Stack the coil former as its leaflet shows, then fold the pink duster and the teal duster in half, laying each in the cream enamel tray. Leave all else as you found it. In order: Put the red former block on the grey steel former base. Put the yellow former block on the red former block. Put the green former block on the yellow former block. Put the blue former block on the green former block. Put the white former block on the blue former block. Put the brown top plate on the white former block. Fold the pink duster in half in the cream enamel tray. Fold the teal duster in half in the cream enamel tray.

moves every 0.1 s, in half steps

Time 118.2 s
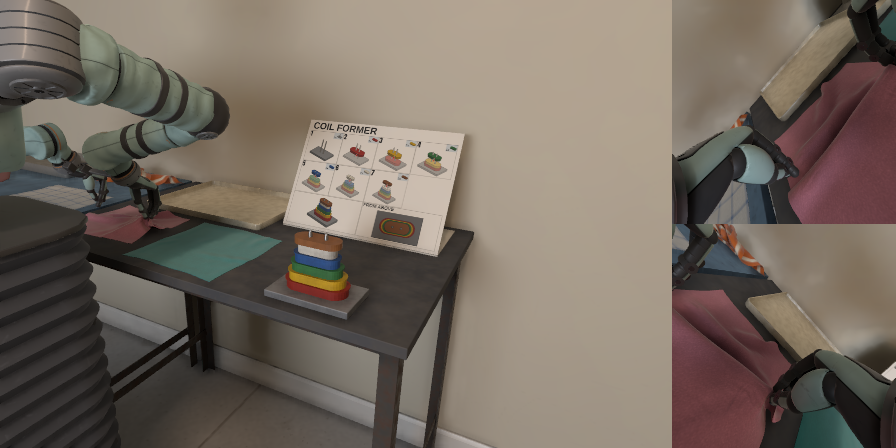C520 R390592509500600501545499589000t514537605i517548604m504544605e445524459 L349592529500600500455500411000t510455602i518463603m503451605e265543494

Rt502524488 Lt503503502i500498500m500502500
R501502499t501516492i500491497m499496497 L500496497t502505503i501496500m500501500
R501508499t500502497i500498499m499503499 L499494496t503509503i502490501m500500499
R501506499t500486501i500505501m499508501 L497490494t502512503i502491500m500499500
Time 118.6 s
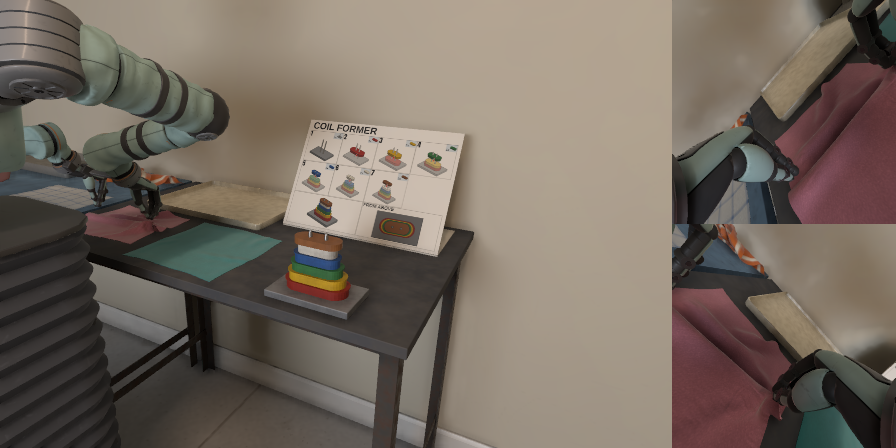C520 R390593509500600501545499589000t513541603i518547604m504543604e444524459 L349592529500600500455500411000t509460604i519460605m503451606e265543494

R500502497t500486502i500505501m500509502 L496488490i501489500
R500496497 L496488484t501508502i500493499
R500488497i500502501 L493488479t500506501
R499476496 L488488473t501504500i499499500
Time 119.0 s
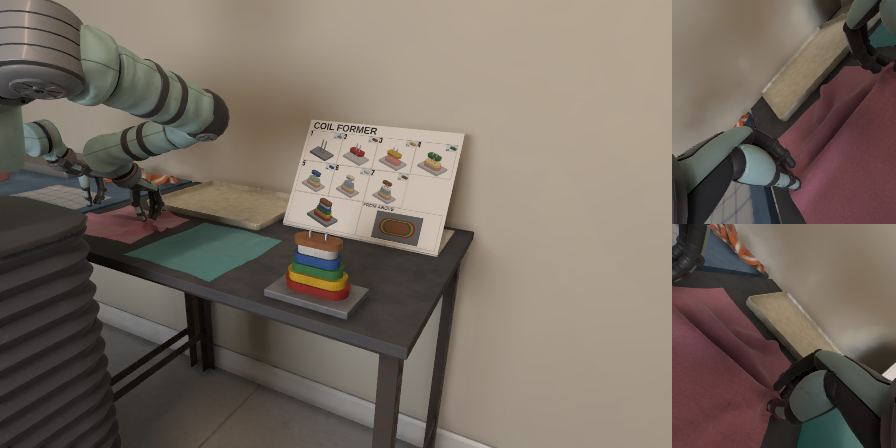C520 R390593509500600501545499589011t513528604i518552605m504552605e444524459 L348590526500600500455500411009t511472607i519451604m503451606e263542493

R497468491e503478506 L485490467
R492472477t500499500 L481496460t501501499
R484482460t500501500m500499500 L478500457t501498498
R479500449i500498500 L480508456t501497498i499501501
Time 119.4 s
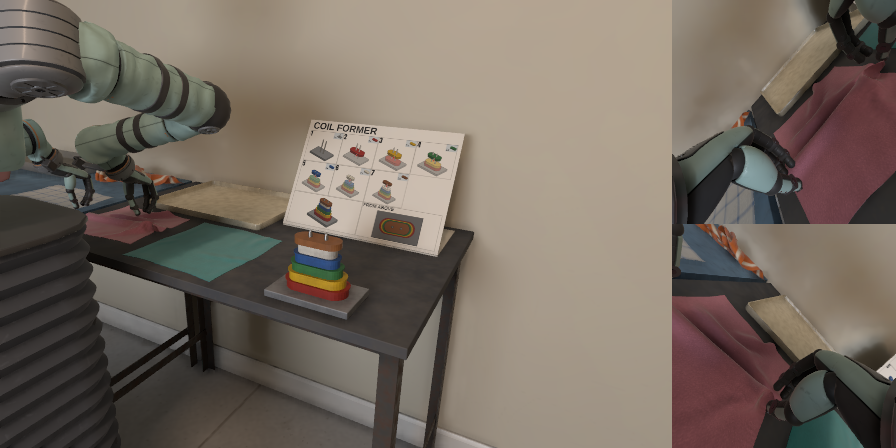C520 R388588505500600501545499589012t513527604i518552605m504552606e445521459 L343589518500600501455501411010t512473606i519450604m503451606e258542489

R477518447t500502500i500497500m500497500 L481516460
R481530457t500504499i500497499m500498499 L485526470e486504483
R487538469t500501500i500498500m500499500 L491532479
R493538484 L496530487
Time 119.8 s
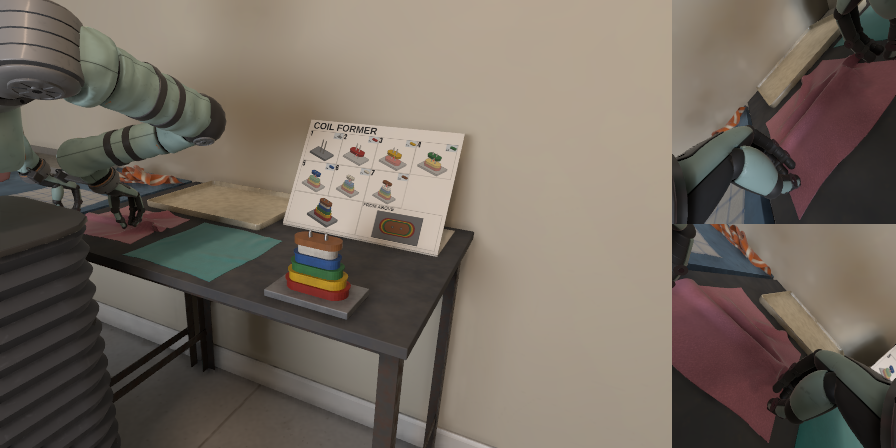C520 R384594495500600501545499589007t513530604i518549605m504549605e443527458 L340595512500600500455501411007t513470605i518451605m503451606e255543484

R500532494 L499526496
R500522497e493508498 L501518499
R500512497 L501512499
R501504499
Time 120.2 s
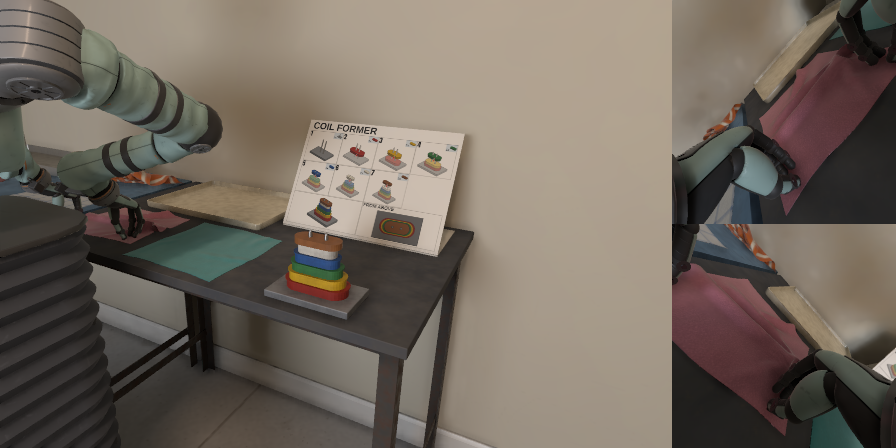C520 R384600495500600501545499589008t513529604i518549605m504550605e441530458 L340600511500600500455501411007t512471605i518451605m503451606e255545483

L500504497m501500500
Rm500499500
hold
R500502497 L500502497
R496502487 L499502493
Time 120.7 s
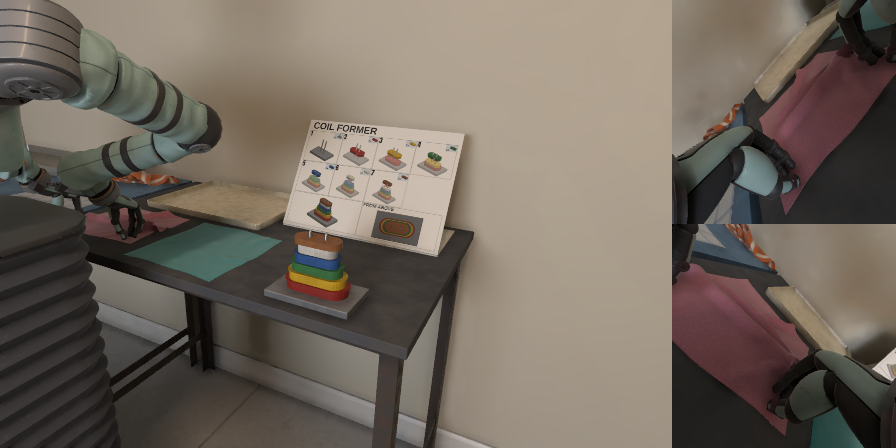C520 R384600495500600501545499589008t513529604i518549605m503550605e441530458 L340600511500600500455501411006t512470604i518451605m504451605e255545483

R492500477t500501500 L496502487t501501500
R487502469 L493502481m500501499
R484502463m500496499 L491502479t500503500m500503499
R483502461t500499500 L489502477t500501500
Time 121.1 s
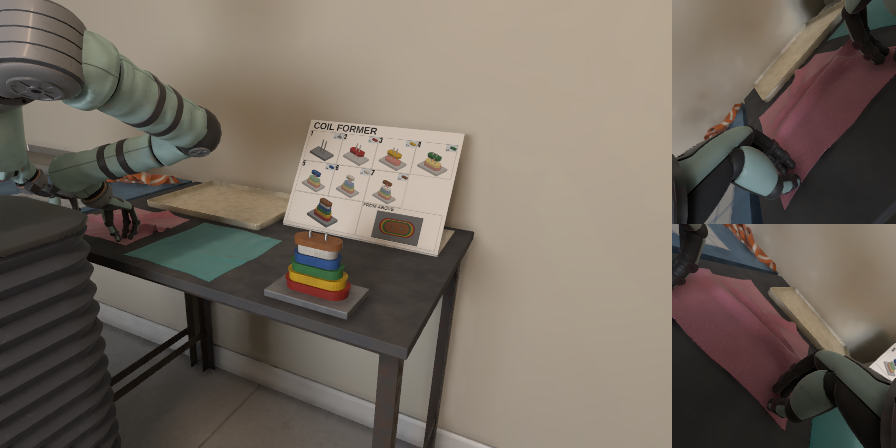C520 R381600490500600502545498589009t513530604i518549606m503554606e440532457 L339600509500600501455501411008t513470604i518451605m504448606e254545481

R484502463m500493498 L491500479m500505499
R491492476m500493498e496500501 L495492486t500498500i500504499m500501499
R497480491t500496500i500503500m500497498e501486507 L500480494t500496499i500507498
R507462510m500502500 L505460509t500498499i500503499
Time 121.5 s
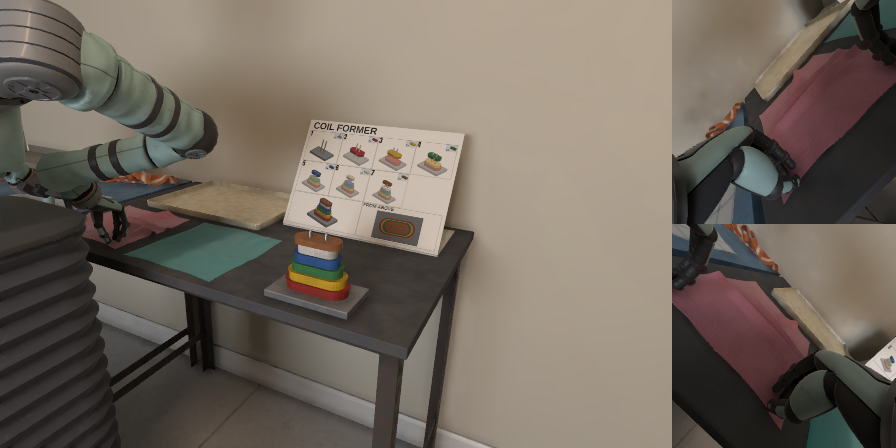C520 R379598486500600501545499589007t513529604i518549605m503547604e439532457 L337598507500600501455501411005t513469604i518452605m504451604e253544480

R515450524t500498500m500505501 L512450522t500502500i500497500m500498501
R524454546t500495500i500506500m500508501 L526454545t500510501i500490501m500493501e523484544
R532464566t500498500i500503500m500504500 L535464563t500506501i500494501m500497501
R538478577t500493500i500507500m500508500 L539476573t500509500i500491500m500493500
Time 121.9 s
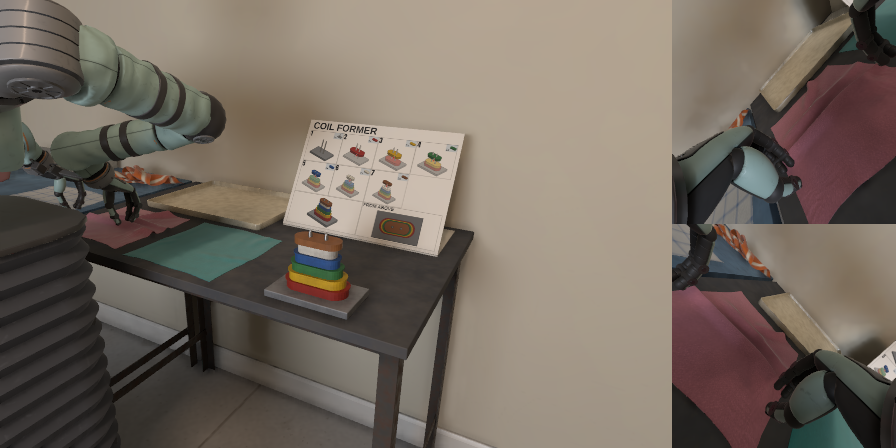C520 R384589496500600501545499589017t513524604i518555605m503554605e444525459 L342589516500600500455500411015t513474604i518446605m504446605e257541489

R538488575t500498500i500502500m500502500 L539488570t500503500i500498500m500498500
R530492557t500493500i500506500m500507500 L530492555t500507500i500493500m500493500
R520496539t500491500i500509500m500509500 L519494534t500510500i500490500m500490500
R511496517i500508500 L508496514i500491500
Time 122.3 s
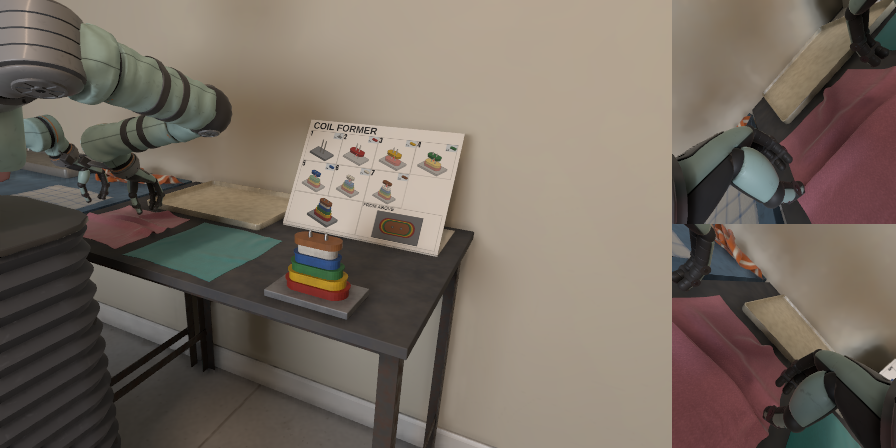C520 R391588510500600500545500589030t513518604i518561606m503561605e446522459 L349588529500600500455500411028t513481604i518440605m504440605e265542495

R503496503t500494500
hold
hold
R499508493 L500508497
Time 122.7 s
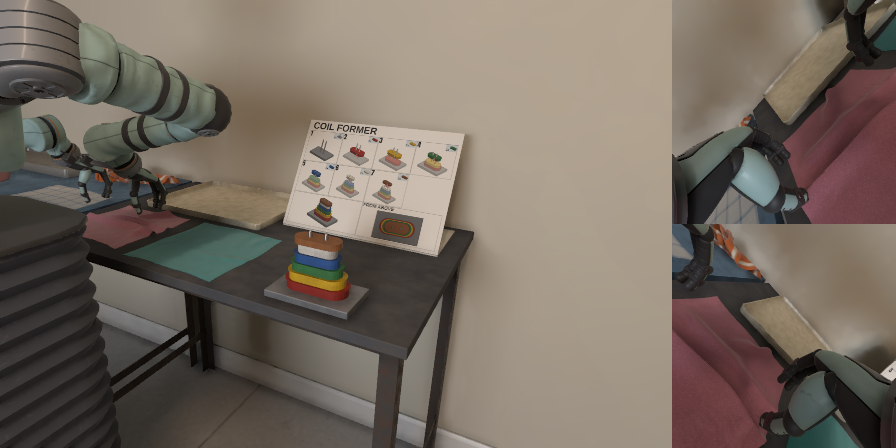C520 R391588510500600501545499589041t512513604i518566606m503566605e446522459 L349588530500600500455500411040t513487604i518434605m504434605e265542495

R497518489 L500518494
R496532487e492516500 L499530493503500500500
R496540487 L497540494
R497538489 L499540496
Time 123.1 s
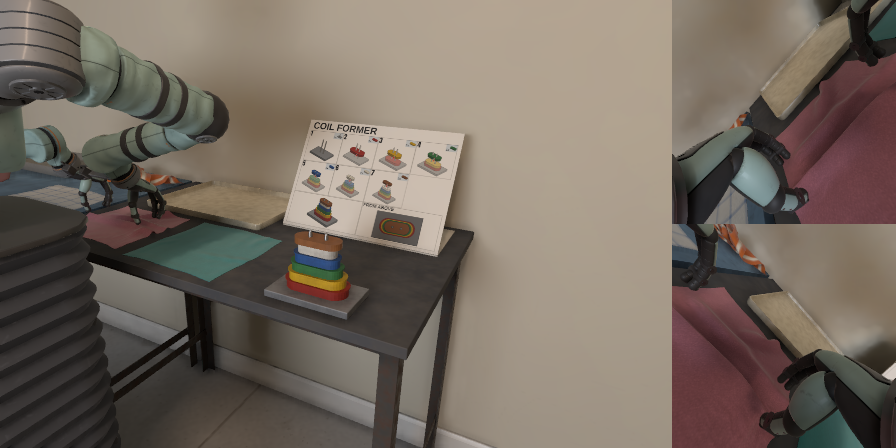C520 R390595508500600501545499589041t512513604i518566606m503566605e444526458 L349595529500600501455501411040t513487604i518434605m504434605e265545493

R499530493 L502530496
R500520497 L502520496
R500508497 L500508497
R500502497
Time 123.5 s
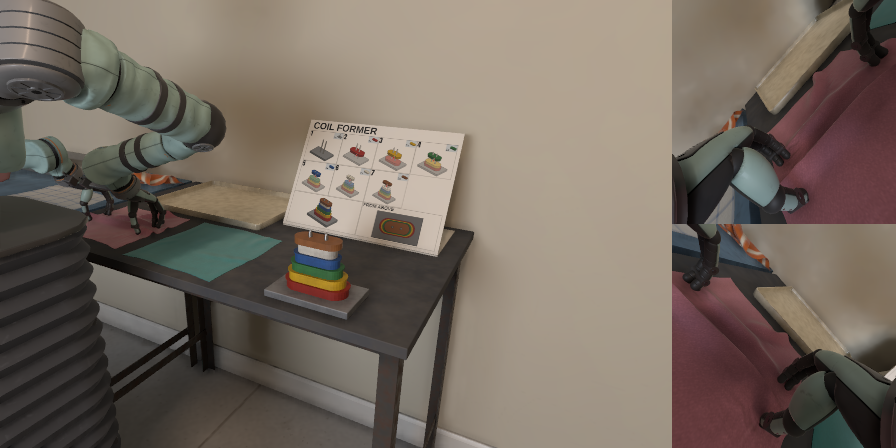C520 R390600508500600501545499589041t513513604i518566606m503566605e443529457 L349600529500600501455501411040t513487604i518434605m504434605e266547491

L500500497
Lt500501501
hold
Rt500502500i500497500m500497500 L501500499t500499501i500503500m500503500
R501500499t501507500i500495500m500498500 Lt500495500m500502500
R503500500t501515498i500490498m500495499 L501502501t501487498i500508499m500504499
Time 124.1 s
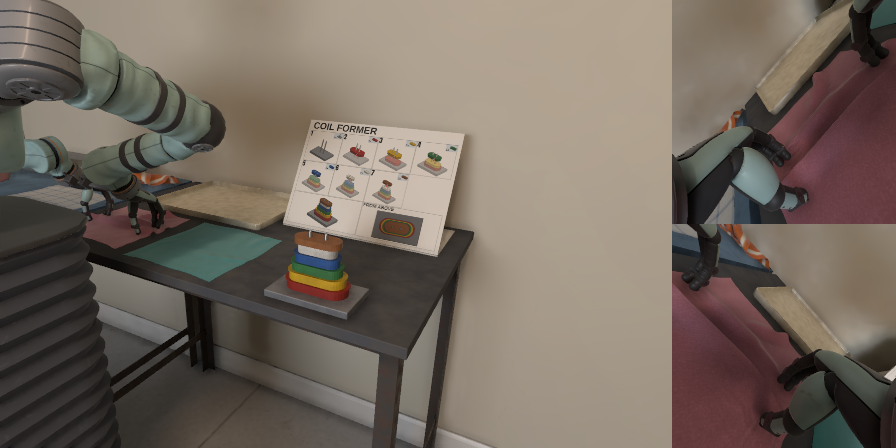C520 R390600508500600501545499589038t513514604i518564606m503565605e443529457 L349600529500600501455501411038t513486605i518436605m504435605e266547491

R503500503t502524495i499485497m500493499 L503502503t502477494i500513497m500507498
R506500506t502525493i499485496m500492498 Lt502473492i499515496m500508498
R506498506t502519494i499488497m500492498 L503500506501500499500t502477493i499512497m500508499
R503498503t501511496i500492498m500492498 Li500508498m500507499
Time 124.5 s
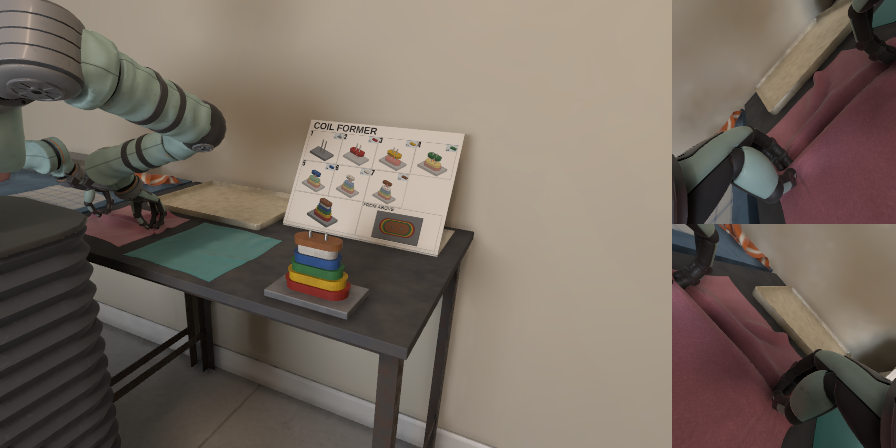C520 R391600509500600501545499589001t515539599i517548602m503556603e443529457 L350600530501600501455501411003t514463599i517450602m504444603e266548492

R501496501i500494499 L501496501t500493499i500506499m500506500
R501496501t500505499i500494499m500495500 Lt500493498i500507498m500506499
R501496501t500506498i500493498m501496500 L503496500t500492498i500508498
R503496503t500505498i500494498 L503498503i500509497m500504499
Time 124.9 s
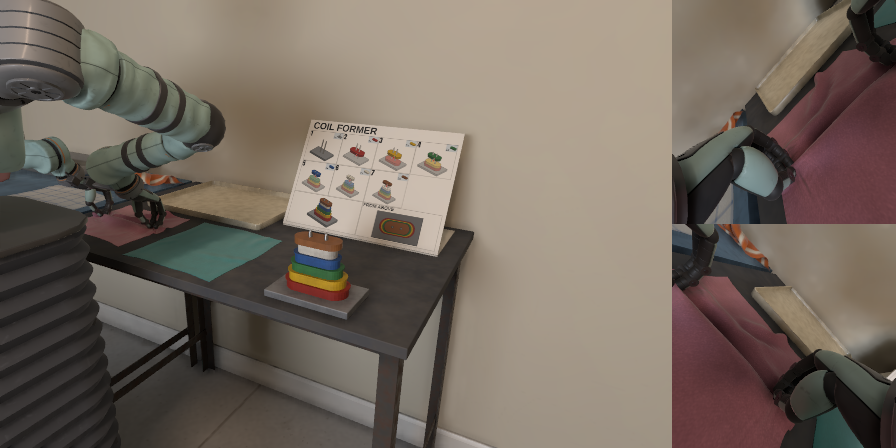C520 R391600510500600501545499589000t514540599i517547603m504550603e443529458 L350600530501600502455502411000t515462600i518451603m504449603e266548492

Rt499486505i501506503m500503503 L501498501t500495498i500508498m500503500
Rt499486505 Lt499497500i499506499m500501501
Ri500505502 Lt499500501i499504499m500500501
Rt499493502i500504501 Lt499503502i500502500m500499501
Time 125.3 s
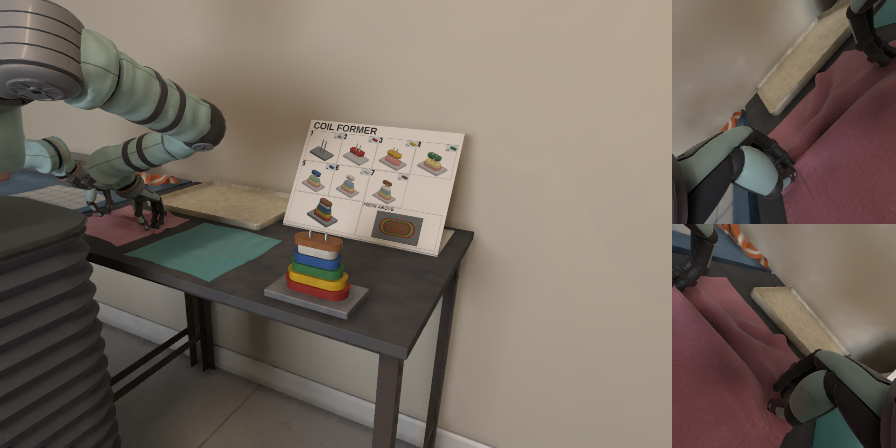C520 R391600510500600501545499589011t513529603i518552605m503552605e443529458 L350600531501600502455502411000t514462601i517451604m504450604e267547492

Rt500495501 L500498497t499504502i500501500
Rt500495501i500502500 Lt499506502m500499501
Rt500495501i500502500m500501500 Lt499505502i500500501
Rt500494502
Ri500501500m500502500 Lt499504501i500499500
Ri500499500m500501500 Lt499502501
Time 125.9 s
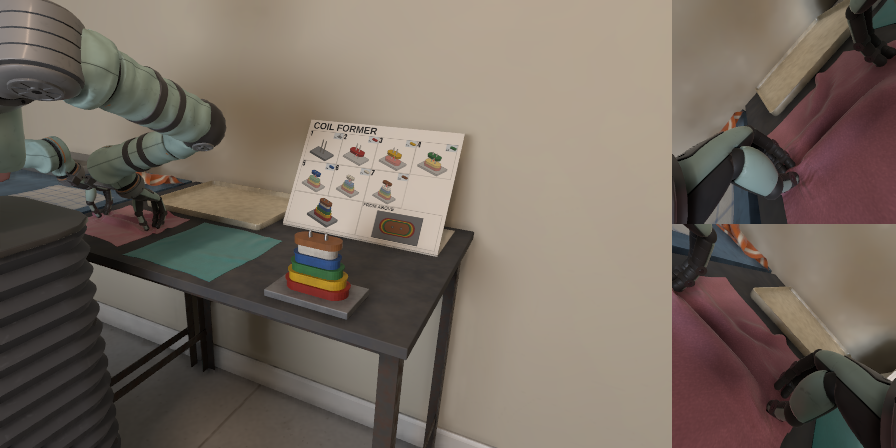C520 R391600511500600501545499589014t513527604i518554605m503554605e443529458 L350600531501600502455502411005t513468603i517451605m504449605e266547492

Rt499494501 Li500499500
Rt499493501m500499500
R500492497 Lt500495499i500504499m500502500
R502482496t499491501i500502500m500501500 L501498499t501487495i500510496m500505498
R503474497t500493500i500506500m500505500 Lt502481491i499514494m500508497
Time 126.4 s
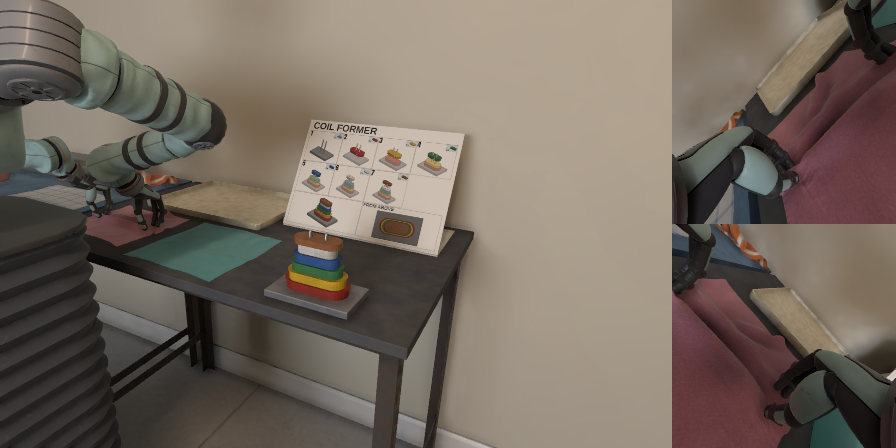C520 R391598510500600501545499589019t512521605i518553605m503553605e443528458 L350600530501600502455502411002t513466603i517453604m504450604e267547492

R501470499t501501499i500502500m500502500 Lt502481491
R500472497t501498499i500506500m500506500
R500478497t501502500i500501500m500502500
R501484499t500495500i500507500m500507500
